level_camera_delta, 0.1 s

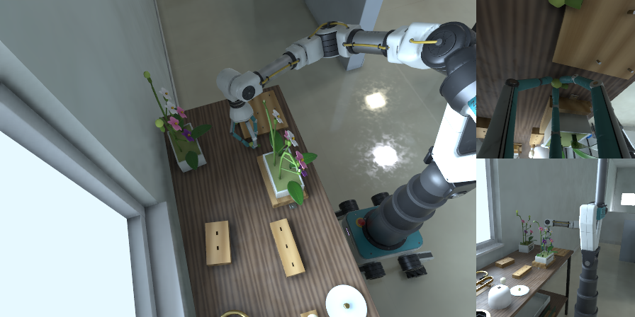R -57 1054 621, 16 95 -26, 99 -16 2, 17, tips 0 -14 199, 13 9 199, -13 8 199. Base. Camera 1079, -9 88 47, 99 10 0

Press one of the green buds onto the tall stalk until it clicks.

R499468502500500500485t500514495i481487492m517490493 B500500500
